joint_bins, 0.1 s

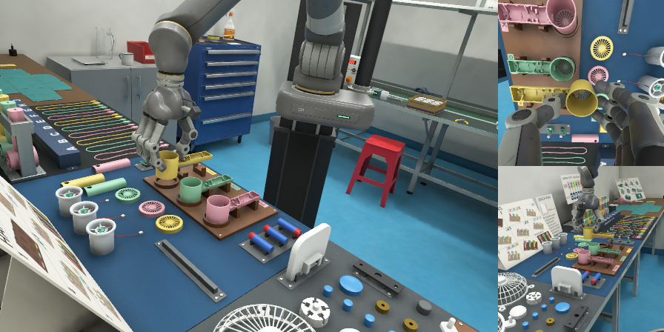R joints 9 37 -41 112 22 50 -48, 431 -340 129, 1 -1 -100, 81 -58 1, 50, tips 0 -37 176, 30 33 178, 0 37 179, -30 33 177. Torso joints 811. Base. Camera 1206 -52 502, -90 -10 -42, -16 98 12

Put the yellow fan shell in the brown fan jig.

136 128 131 134 132 121 120 59 128 128 128 128 128 128 128 128 128 128 127 128 128 128 128 128
